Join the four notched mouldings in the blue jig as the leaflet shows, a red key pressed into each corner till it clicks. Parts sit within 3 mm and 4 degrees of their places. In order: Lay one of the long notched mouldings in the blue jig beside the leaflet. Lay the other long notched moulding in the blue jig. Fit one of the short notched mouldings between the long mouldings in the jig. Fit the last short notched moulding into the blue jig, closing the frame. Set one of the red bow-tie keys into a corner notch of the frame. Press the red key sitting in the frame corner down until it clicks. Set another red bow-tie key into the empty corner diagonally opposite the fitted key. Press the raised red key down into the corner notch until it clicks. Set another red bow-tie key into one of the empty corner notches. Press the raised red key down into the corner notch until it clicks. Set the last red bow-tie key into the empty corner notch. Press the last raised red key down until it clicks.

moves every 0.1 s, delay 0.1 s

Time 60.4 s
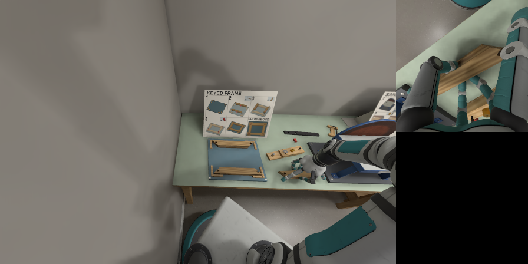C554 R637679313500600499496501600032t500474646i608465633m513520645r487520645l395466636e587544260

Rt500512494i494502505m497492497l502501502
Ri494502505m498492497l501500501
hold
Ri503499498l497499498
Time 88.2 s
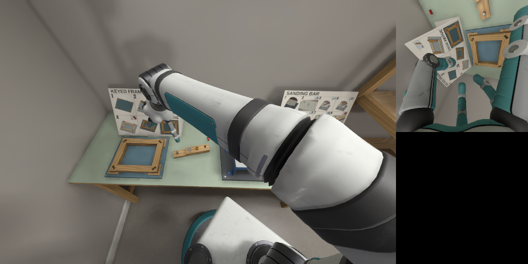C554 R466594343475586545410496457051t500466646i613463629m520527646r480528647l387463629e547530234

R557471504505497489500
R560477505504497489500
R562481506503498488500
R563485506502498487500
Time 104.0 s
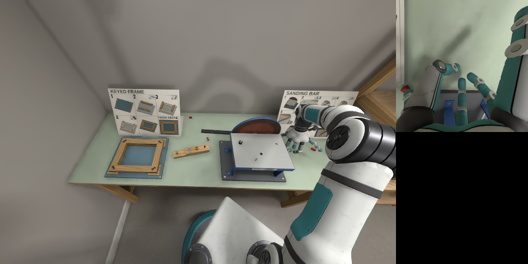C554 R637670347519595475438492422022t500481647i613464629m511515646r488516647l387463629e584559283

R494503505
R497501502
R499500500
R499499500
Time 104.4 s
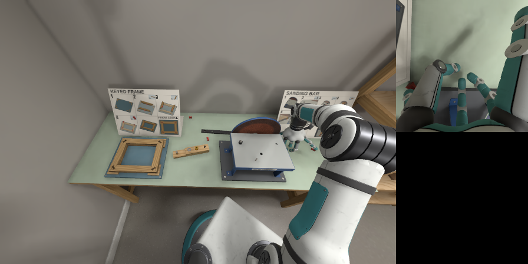C554 R635672348519595475437492422022t500481647i613464629m511515646r488516647l387463629e584560285

hold
R500499499
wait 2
R500500499
R500502499
R500504499
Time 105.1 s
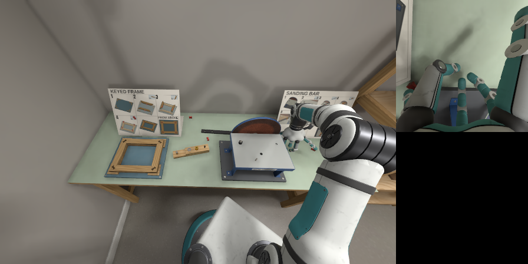C554 R635672349519595475437492422022t500481647i613464629m511515646r488516647l387463629e584561285

R501504498
hold
R500500498
hold
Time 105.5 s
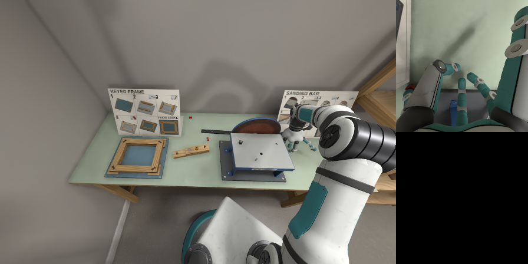C554 R635673349519595476438492422022t500481647i613464629m511515646r488516647l387463628e584561285

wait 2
R501501498
R502501497l501501501
R503501496
R503501494
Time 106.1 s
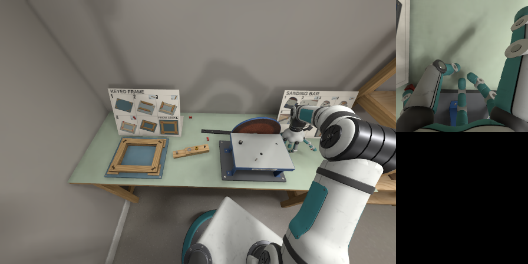C554 R635674348518595476438493422022t500481647i613464629m511515646r488516647l385463627e584561285

R504500493499500500500l503501503
R506500492l505501504
R507500492l505502505
R507500492l505501505
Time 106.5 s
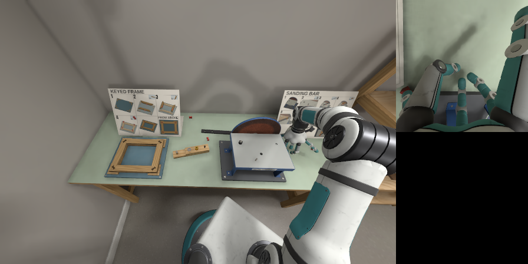C554 R637674346518595476438492422022t500481647i613464629m511515646r488516647l385463627e585560284

R506500493
R505499494l505501504
R504498496l501500500
Rl498499498
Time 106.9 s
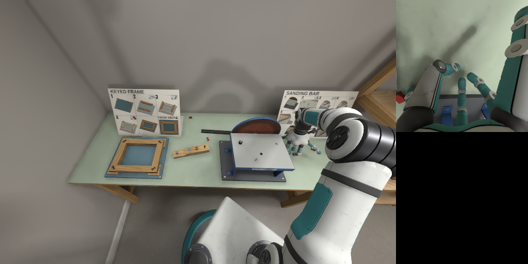C554 R639674343518595475438492422022t500481647i613464629m511515646r488516647l391464632e586560283

R501499498
hold
hold
hold
R499497501498498498500
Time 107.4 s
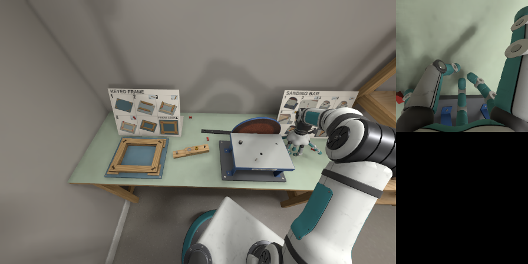C554 R640674343518595475438492422022t500481647i613464629m511515646r488516647l387463629e586560283

R498495503496496497500
R498494505496495497500
R498496505496496497500
R498498504497498498500
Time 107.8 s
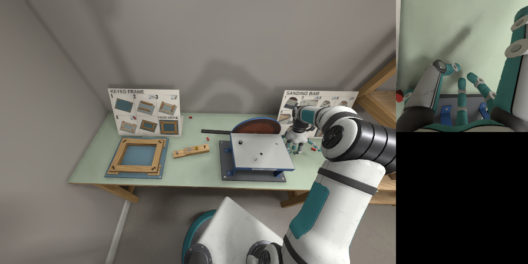C554 R639672345524593471442490419022t500481647i613464629m511515646r488516647l387463629e584562285

R498500503499499499500
R498500502
R498499502
R498497502
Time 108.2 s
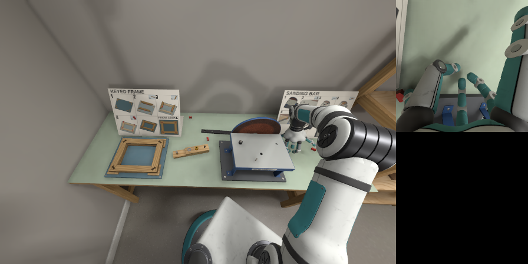C554 R638673347525592470443489419022t500481647i613464629m511515646r488516647l387463629e584563286

R498496502
R498495502
R498495502
R498496503
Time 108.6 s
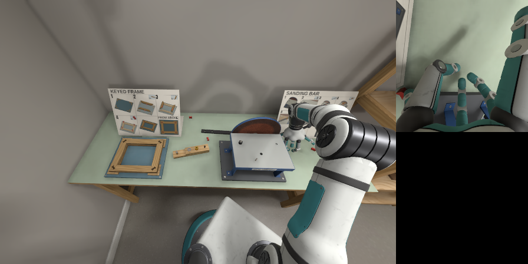C554 R637671348525592470443490419022t500481647i613464629m511515646r488516647l387463629e583563287

R499496503
R498496502
R498497502
R498497503
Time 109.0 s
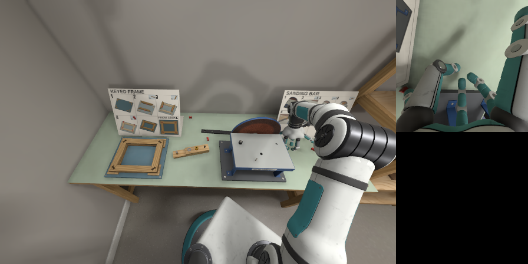C554 R636670350525592470443490419022t500481647i613464629m511515646r488516647l387463629e583563287

R498497503
R498497503
R498496502
R498494502
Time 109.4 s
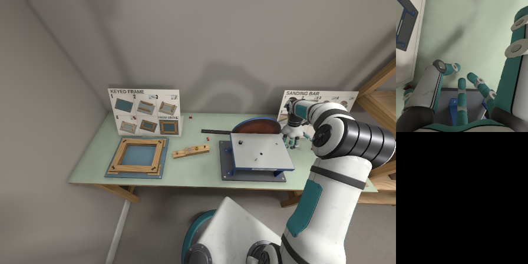C554 R636669352525592470443489419022t500481647i613464629m511515646r488516647l387463629e582563288

R498493502
R499495501
R500496500
hold
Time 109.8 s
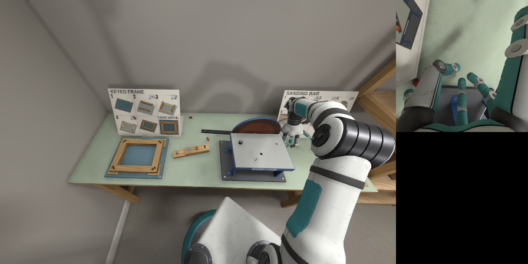C554 R635667353525592470443490419022t500481647i613464629m511515646r488516647l387463629e582563288

hold
hold
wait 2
R503500492
R507501485
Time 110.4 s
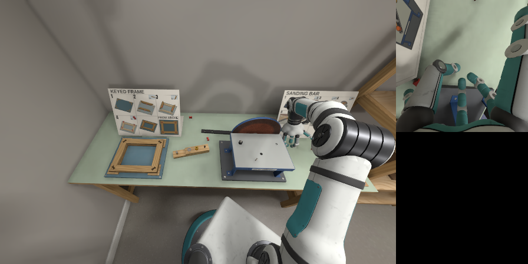C554 R636667352525592470443489419022t500481647i613464629m511515646r488516647l387463629e582563287

R510503483
R510504485
R508507488
R505509493
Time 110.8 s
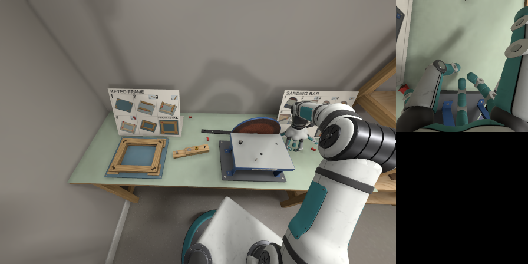C554 R639669346525592470443490419022t500481647i613464629m511515646r488516647l387463629e584561285

R501509497
R499506500
R498503501
R498501502
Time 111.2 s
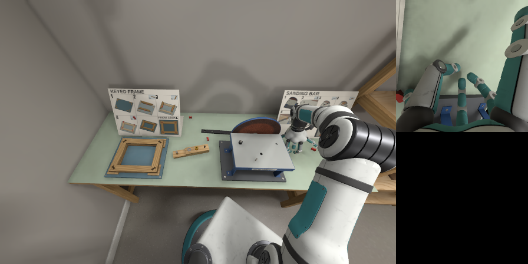C554 R639673346525592470443489419022t500481647i613464629m511515646r488516647l387463629e584562286

R497499502
R497498502
R498497502
R498496502
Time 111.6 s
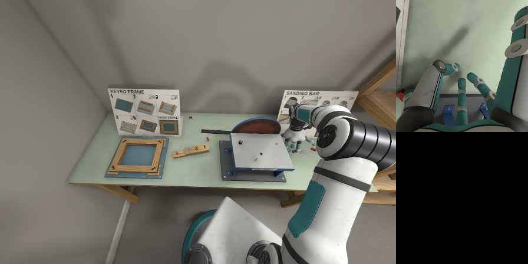C554 R638672347525592470443489419022t500481647i613464629m511515646r488516647l387463629e584563287

R498496502
R498496503
R497496503
R497496503
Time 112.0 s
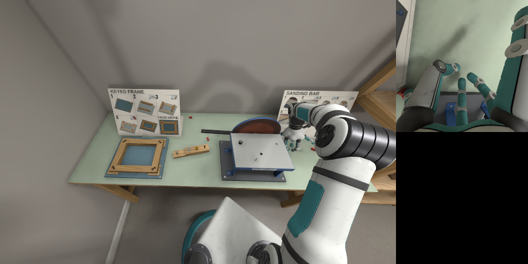C554 R637671349525592470443490419022t500481647i613464629m511515646r488516647l387463629e583563287

R497496502
R497497502
R497497503
R498498503
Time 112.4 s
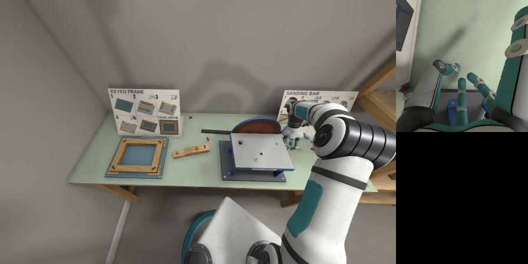C554 R636670351525592470443490419022t500481647i613464629m511515646r488516647l387463629e583563288

R498498503
R497498502
R497496502
R498495501
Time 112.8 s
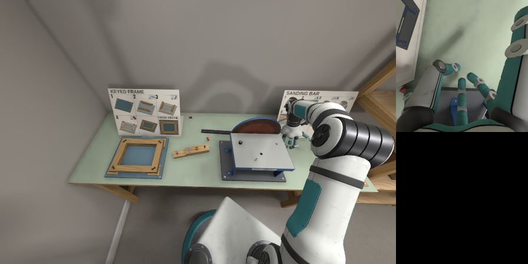C554 R635669352525592470443489419022t500481647i613464629m511515646r488516647l387463629e582564288

R499494501
R499493500
hold
R500497499
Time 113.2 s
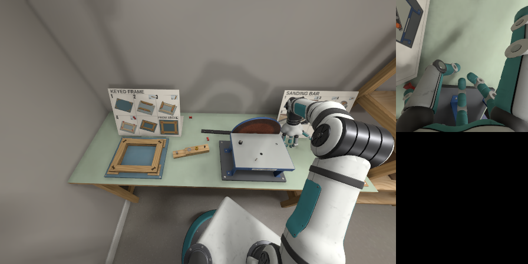C554 R634667353525592470443490419022t500481647i613464629m511515646r488516647l387463629e582563288

hold
R500498499
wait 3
Rl498500498
Rl506502506
hold
Rl507502506
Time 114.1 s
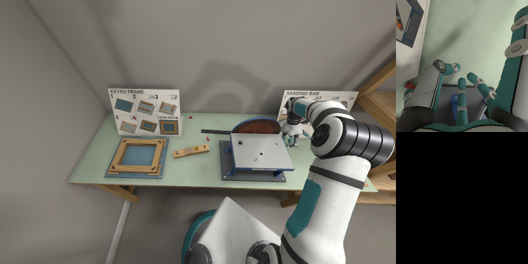C554 R634667353525592470443490419022t500481647i613464629m511515646r488516647l391464633e582563288

Rl507502505
Rl507502505
Rl507503505
Rl507503505
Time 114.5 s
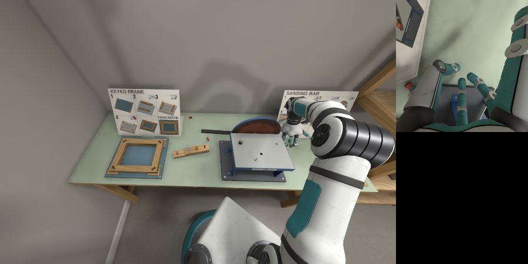C554 R634667353525592470443490419022t500481647i613464629m511515646r488516647l399467639e582563288

Rl507502504
hold
Rl504501502
Rl504501502
R500499499
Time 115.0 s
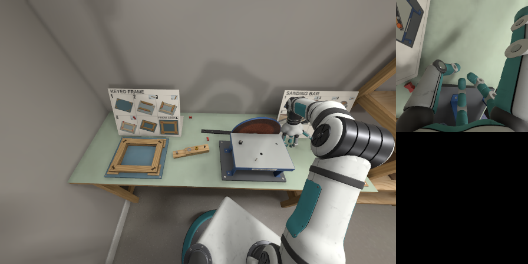C554 R634667353525592470443490419022t500481647i613464629m511515646r488516647l407470643e582563288

R497499504502499502500l503501501
R492500510504499504500
R490502514506499504500l502501500
R489504515506499504500
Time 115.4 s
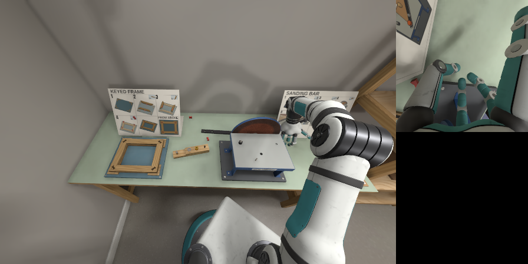C554 R631668357522594475444491418022t500481647i613464629m511515646r488516647l411471645e581563288

R490503513
R491502511
R493503507
R496504503l500500501
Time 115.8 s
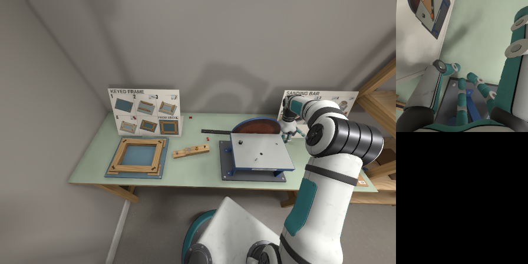C554 R627670362520595478445492417022t500481647i613464629m511515646r488516647l411471644e580566290

hold
R500500499
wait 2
R500503499
R500507500
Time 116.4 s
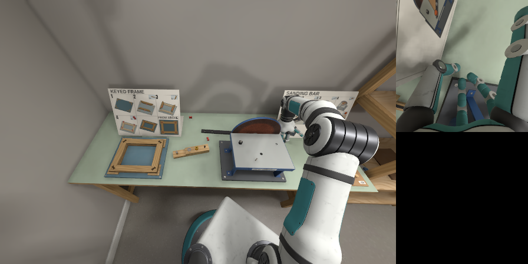C554 R627671363520595478445492417022t500481647i613464629m511515646r488516647l411471645e580566291

R500507499
R501504498l499500499
R502502496
R503500495
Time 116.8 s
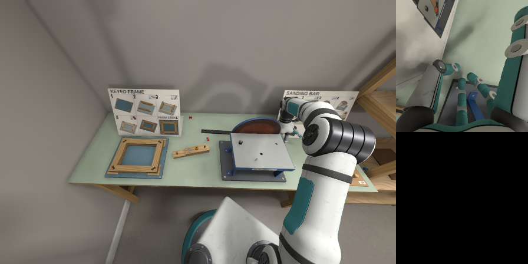C554 R627673363520595478445492417022t500481647i613464629m511515646r488516647l411471645e581567292

R504499493
R506499490
R509499487
R511498486
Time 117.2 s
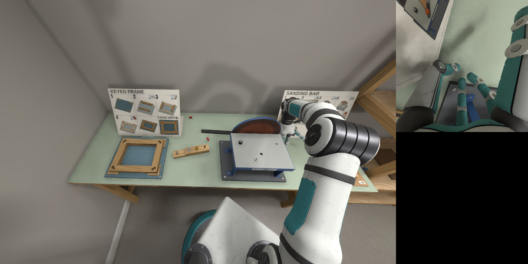C554 R629674360520595478445492417022t500481647i613464629m511515646r488516647l410471644e582566290

R511499485
R511499484
R512499485
R512499485
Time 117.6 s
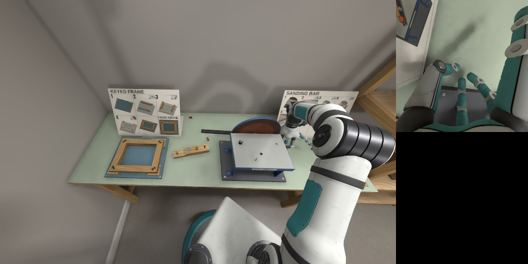C554 R634674354520596478445492417022t500481647i613464629m511515646r488516647l410471644e584563287

R512499484
R511498485501501500500
R510499484501504500500
R509499483500507500500
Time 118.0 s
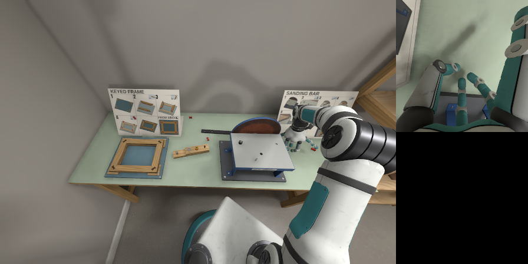C554 R639674348520596478444493418022t500481647i613464629m511515646r488516647l410471644e586561284

R507499482500509500500
R507499482500511500500
R507499483500511500500
R507499484500510500500
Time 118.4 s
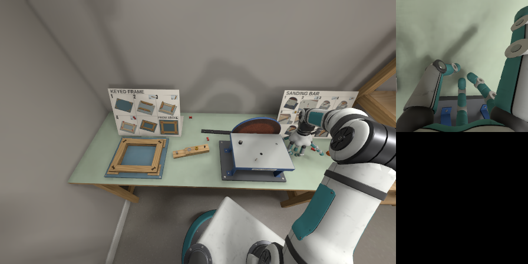C554 R642674341516596476432493427022t500481647i613464629m511515646r488516647l410471644e588559281

R507499487500507500500
R506499491
R503498496
R499495499
